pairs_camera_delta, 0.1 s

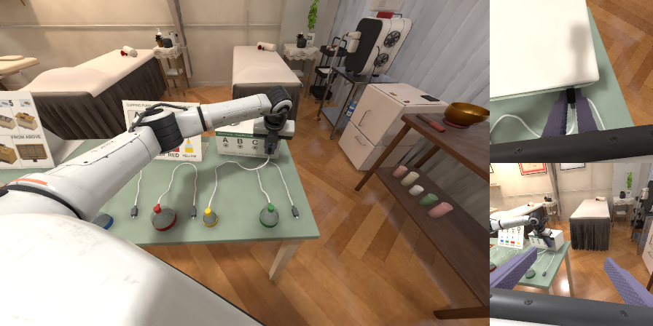R 456 91 92, -29 -45 84, 95 0 33, 128. L 101 -52 668, 5 43 90, 99 10 -10, 15. Base. Head 26 45. Camera 1283, 0 -71 -70

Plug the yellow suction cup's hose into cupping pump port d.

R: position x=+0 y=+0 z=-1 rotation rx=+0.0 ry=+0.0 rz=+0.0 | L: position x=-1 y=+1 z=-2 rotation rx=+0.3 ry=+0.0 rz=+0.0 grip=-9 | base forward=+0 left=+0 turn_left=+0.0 | head pan=-0.1 tilt=+0.0
